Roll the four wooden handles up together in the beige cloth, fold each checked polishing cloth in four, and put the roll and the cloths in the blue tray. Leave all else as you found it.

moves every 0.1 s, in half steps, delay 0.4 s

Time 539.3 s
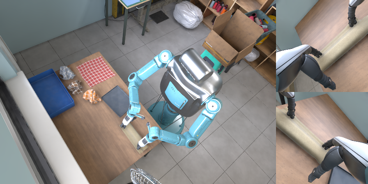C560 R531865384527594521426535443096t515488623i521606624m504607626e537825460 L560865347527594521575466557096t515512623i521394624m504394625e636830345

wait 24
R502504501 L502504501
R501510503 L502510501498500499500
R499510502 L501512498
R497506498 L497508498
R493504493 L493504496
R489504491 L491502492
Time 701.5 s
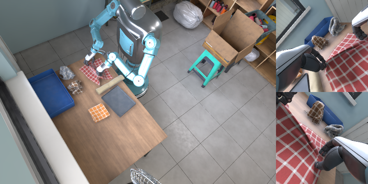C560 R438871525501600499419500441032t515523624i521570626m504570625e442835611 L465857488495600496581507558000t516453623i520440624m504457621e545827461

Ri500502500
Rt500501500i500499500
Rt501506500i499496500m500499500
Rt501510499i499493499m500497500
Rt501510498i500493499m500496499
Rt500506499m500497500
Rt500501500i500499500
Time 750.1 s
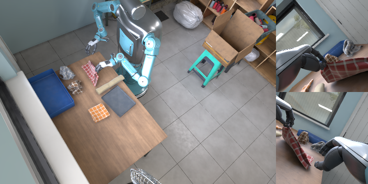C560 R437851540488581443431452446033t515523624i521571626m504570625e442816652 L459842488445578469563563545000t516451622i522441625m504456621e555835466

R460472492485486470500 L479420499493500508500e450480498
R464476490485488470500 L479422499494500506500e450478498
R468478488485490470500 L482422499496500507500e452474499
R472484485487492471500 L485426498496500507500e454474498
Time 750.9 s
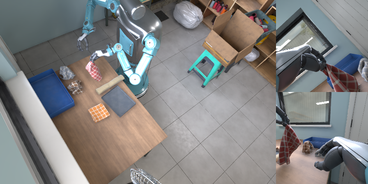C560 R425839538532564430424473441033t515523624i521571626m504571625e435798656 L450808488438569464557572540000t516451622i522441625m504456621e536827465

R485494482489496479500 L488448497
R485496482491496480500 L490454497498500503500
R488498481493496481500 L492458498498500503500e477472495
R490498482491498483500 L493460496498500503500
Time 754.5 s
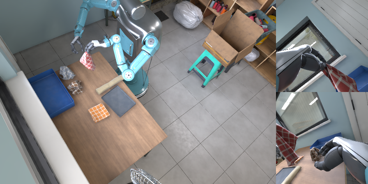C560 R418835528556534424422491439033t515523624i521571626m504571625e427798645 L445782486433564461552577537000t516451622i522441625m504456621e521815464

hold
hold
hold
hold
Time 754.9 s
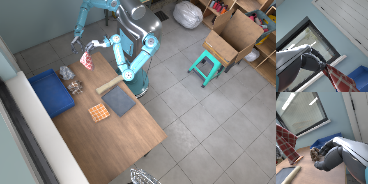C560 R418835528556534424422491439033t515523624i521571626m504571625e427798645 L445782486433564461552577537000t516451622i522441625m504456621e521815464

hold
hold
hold
hold
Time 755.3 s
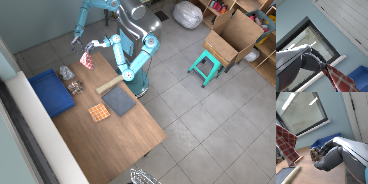C560 R418835528556534424422491439033t515523624i521571626m504571625e427798645 L445782486433564461552577537000t516451622i522441625m504456621e521815464

hold
hold
hold
hold
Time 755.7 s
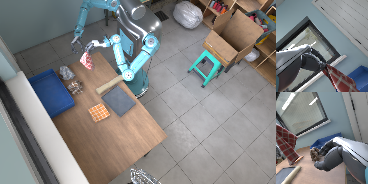C560 R418835528556534424422491439033t515523624i521571626m504571625e427798645 L445782486433564461552577537000t516451622i522441625m504456621e521815464

hold
hold
hold
hold
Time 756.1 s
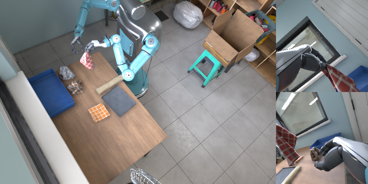C560 R418835528556534424422491439033t515523624i521571626m504571625e427798645 L445782486433564461552577537000t516451622i522441625m504456621e521815464

hold
hold
hold
hold
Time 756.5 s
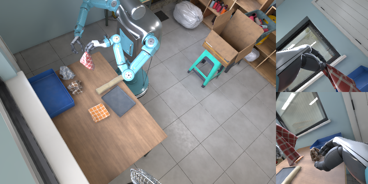C560 R418835528556534424422491439033t515523624i521571626m504571625e427798645 L445782486433564461552577537000t516451622i522441625m504456621e521815464

hold
hold
hold
hold
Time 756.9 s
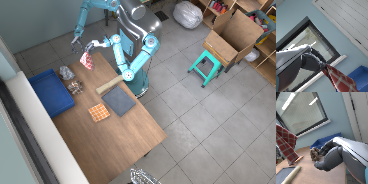C560 R418835528556534424422491439033t515523624i521571626m504571625e427798645 L445782486433564461552577537000t516451622i522441625m504456621e521815464

hold
hold
hold
hold
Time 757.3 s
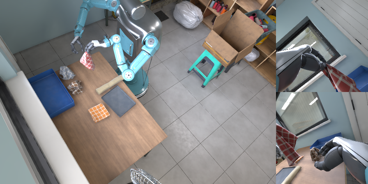C560 R418835528556534424422491439033t515523624i521571626m504571625e427798645 L445782486433564461552577537000t516451622i522441625m504456621e521815464

hold
hold
hold
hold
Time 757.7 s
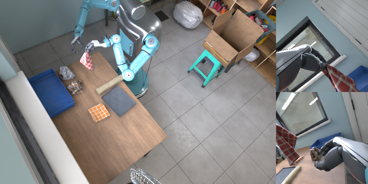C560 R418835528556534424422491439033t515523624i521571626m504571625e427798645 L445782486433564461552577537000t516451622i522441625m504456621e521815464

hold
hold
hold
hold
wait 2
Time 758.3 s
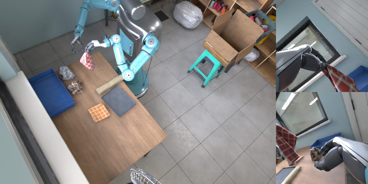C560 R418835528556534424422491439033t515523624i521571626m504571625e427798645 L445782486433564461552577537000t516451622i522441625m504456621e521815464

L503500499497506498500
L504500498494514494500
L504500498494518494500
L504502498493518496500
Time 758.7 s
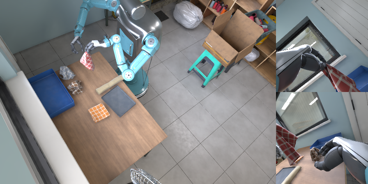C560 R418835528556534424422491439033t515523624i521571626m504571625e427798645 L445782486433564461552577537000t516451622i522441625m504456621e521815464

L504502498493520496500
L504502498494520494500
L505500496492520493500
L507502497492522493500
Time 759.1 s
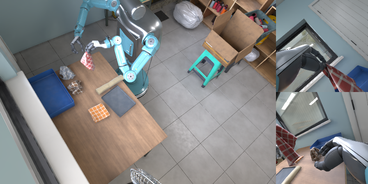C560 R418835528556534424422491439033t515523624i521571626m504571625e427798645 L445783486431564466558576527000t516451622i522441625m504456621e526814460

L507500497491522495500
L505502496491524495500e539482470
L503502495492524493500
L503502495491526492500
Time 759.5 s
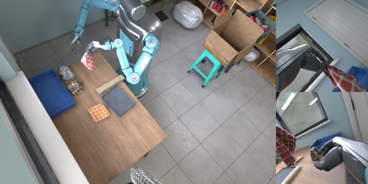C560 R418835528556534424422491439033t515523624i521571626m504571625e427798645 L446783486430566473565575514000t516451622i522441625m504456621e533813455

L504500498491528492500
L507500497491528492500
L506502494491528492500
L505502496491530492500
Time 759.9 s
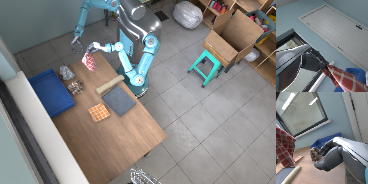C560 R418835528556534424422491439033t515523624i521571626m504571625e427798645 L447784485429568481570571496000t515450622i522440625m504456622e541809449

L505502496489532491500
L506502494489534491500
L505502496489534491500
L505502496487534490500
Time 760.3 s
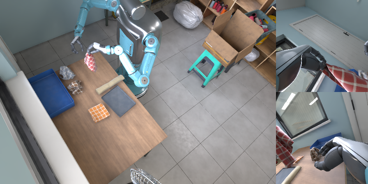C560 R418835528556534424422491439033t515523624i521571626m504571625e427798645 L448784485431571491571566476000t515450622i523440625m504456621e548803444

L505502496487534490500
L505502496488534493500
L505502496488534500500
L507502497489536507500
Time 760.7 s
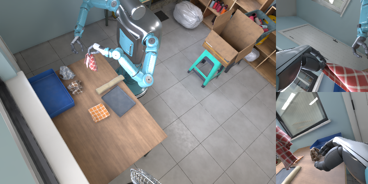C560 R418835528556534424422491439033t515523624i521571626m504571625e427798645 L450784484435576501567558453000t515450622i523440625m504456621e553795441

L507504497488536512500
L507504497488534512500
L507504497488534512500
L505504496488534512500
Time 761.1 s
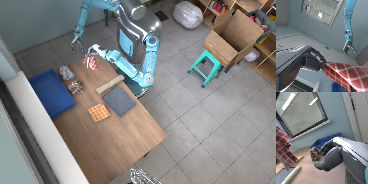C560 R418835528556534424422491439033t515523624i521571626m504571625e427798645 L451785484436576510552553433000t515450622i523440625m504456621e552793441

L505504496488534512500
L505504496489532510500
L505504496489532510500
L504504498489530510500
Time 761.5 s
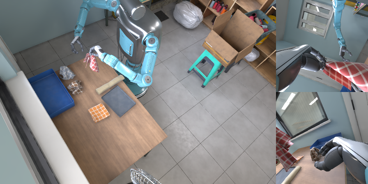C560 R418835528556534424422491439033t515523624i521571626m504571625e427798645 L452785483433572521528550418000t515450622i523440625m504456621e549797442

L504502498489528510500e475490506
L504502498490528508500
L505502496490528508500
L502502497490526508500
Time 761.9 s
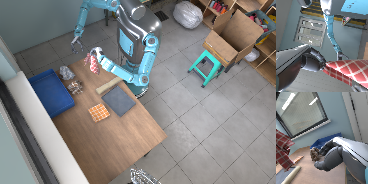C560 R418835528556534424422491439033t515523624i521571626m504571625e427798645 L453786483434568531504545411000t515450622i523440625m504456621e543799444

L502502497490524508500
L504502498491522506500
L504502498491522506500
L501502498491522506500
